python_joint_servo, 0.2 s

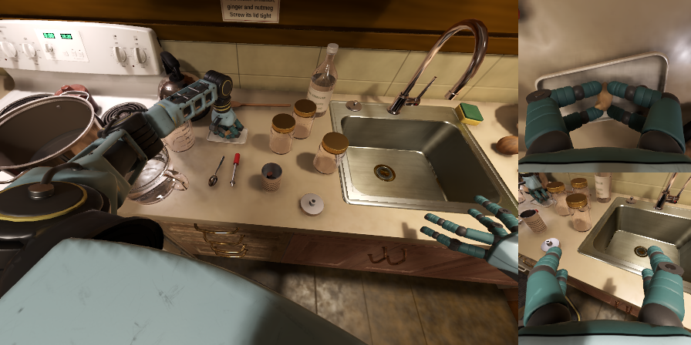R joints -35 57 27 126 99 -43 47, 449 -270 163, 63 62 -47, 71 -71 0, 112, tips 19 -66 131, 19 66 131, -19 66 131, -19 -66 131. L joints 53 41 -52 55 62 -84 -77, 560 392 -5, 0 0 -100, -13 99 0, 5, tips 19 10 109, 19 -11 109, -19 -9 109, -19 11 109. Torso joints 805. Base. Head 27 56. Camera 115 30 577, 49 25 -83, 45 -89 0
right.servo_j([-0.611, 1.002, 0.466, 2.197, 1.721, -0.742, 0.823])
right.gripper.move(0.112)
right.move_thumb(0.019, -0.066, 0.131)
right.move_index(0.019, 0.066, 0.131)
right.move_middle(-0.019, 0.066, 0.131)
right.move_ring(-0.019, -0.066, 0.131)
left.servo_j([0.929, 0.723, -0.901, 0.961, 1.077, -1.462, -1.341])
left.gripper.move(0.005)
left.move_thumb(0.019, 0.010, 0.109)
left.move_index(0.019, -0.011, 0.109)
left.move_middle(-0.019, -0.009, 0.109)
left.move_ring(-0.019, 0.011, 0.109)
torso.move(0.805)
base.move(0.000, 0.000, 0.000)
head.move(0.466, 0.983)

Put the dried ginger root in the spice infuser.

right.servo_j([-0.610, 1.004, 0.465, 2.196, 1.720, -0.741, 0.825])
left.servo_j([0.927, 0.720, -0.902, 0.954, 1.077, -1.459, -1.344])
left.gripper.move(0.001)
left.move_thumb(0.019, 0.006, 0.106)
left.move_index(0.019, -0.005, 0.105)
left.move_middle(-0.019, -0.005, 0.105)
left.move_ring(-0.019, 0.005, 0.105)
